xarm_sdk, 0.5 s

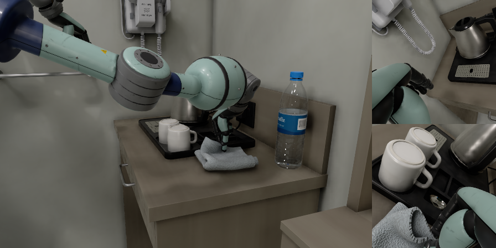R 585 -528 837, -8 -7 -99, 70 70 -10, 0, tips 15 34 125, 17 51 125, 7 45 63, -10 43 56. L 483 -84 1092, 0 0 -100, -100 0 0, 96, tips 15 12 123, 21 -106 124, 4 -106 125, -13 -107 122. Camera -191 -787 1135, 86 42 -27, 44 -90 0
right.set_servo_cartesian([585.0, -527.6, 836.8, -174.1, -0.2, 135.1])
right.set_gripper_position(0)
right.move_thumb(15.3, 34.2, 125.3)
right.move_index(16.7, 50.7, 125.4)
right.move_middle(6.6, 44.7, 62.8)
right.move_ring(-9.9, 42.6, 56.0)
left.set_servo_cartesian([482.7, -83.7, 1092.0, -179.9, 0.0, -89.9])
left.set_gripper_position(850)
left.move_thumb(15.0, 12.0, 123.1)
left.move_index(21.1, -105.6, 124.2)
left.move_middle(4.0, -106.2, 125.3)
left.move_ring(-12.6, -106.9, 121.5)

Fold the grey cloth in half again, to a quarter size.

right.set_servo_cartesian([585.0, -527.8, 837.1, -174.1, -0.1, 135.1])
right.set_gripper_position(135)
right.move_thumb(15.2, 26.1, 124.3)
right.move_index(14.9, 67.5, 124.9)
right.move_middle(5.7, 43.1, 74.5)
right.move_ring(-9.8, 40.2, 66.2)
